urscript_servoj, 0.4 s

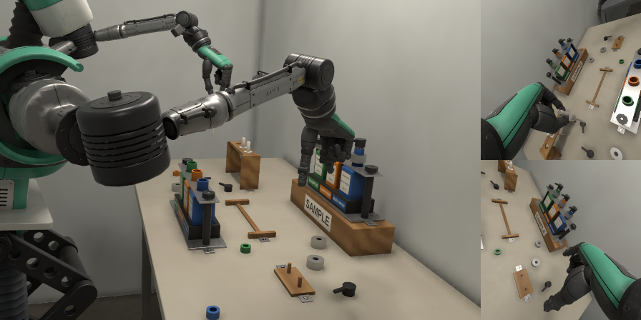R joints 112 84 -90 102 98 -66 -7, 508 -382 1038, 0 -1 -100, 91 42 -1, 71, tips 15 -12 123, 15 105 124, 6 43 75, -10 41 66, -21 39 59. L joints 123 52 -98 91 110 -65 -9, 562 165 1108, 0 1 -100, -67 74 1, 1, tips 15 -34 125, 16 -57 126, 6 -44 69, -10 -41 61, -21 -40 55. Torso joints 230. Base. Camera -45 -1045 1293, 48 83 -27, 87 -49 6
servoj([1.9501, 1.4717, -1.5795, 1.7791, 1.7140, -1.1533, -0.1299]) # right
rq_move(65) # right
set_thumb([0.015, -0.012, 0.123]) # right
set_index([0.015, 0.105, 0.124]) # right
set_middle([0.006, 0.043, 0.075]) # right
set_ring([-0.010, 0.041, 0.066]) # right
set_little([-0.021, 0.039, 0.059]) # right
servoj([2.1449, 0.9009, -1.7028, 1.5820, 1.9270, -1.1421, -0.1553]) # left
rq_move(252) # left
set_thumb([0.015, -0.034, 0.125]) # left
set_index([0.016, -0.057, 0.126]) # left
set_middle([0.006, -0.044, 0.069]) # left
set_ring([-0.010, -0.041, 0.061]) # left
set_little([-0.021, -0.040, 0.055]) # left
set_torso([0.230])
set_base([0.000, 0.000, 0.0000])

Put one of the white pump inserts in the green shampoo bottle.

servoj([1.9490, 1.4718, -1.5805, 1.7788, 1.7135, -1.1517, -0.1305]) # right
rq_move(64) # right
set_middle([0.006, 0.043, 0.074]) # right
set_ring([-0.010, 0.041, 0.065]) # right
set_little([-0.021, 0.038, 0.059]) # right
servoj([2.1118, 0.9183, -1.6297, 1.8386, 1.9906, -1.1240, -0.1843]) # left
rq_move(255) # left
set_thumb([0.016, -0.039, 0.123]) # left
set_index([0.016, -0.053, 0.125]) # left
set_middle([0.006, -0.043, 0.069]) # left
set_ring([-0.010, -0.040, 0.061]) # left
set_base([0.000, 0.000, -0.0001])
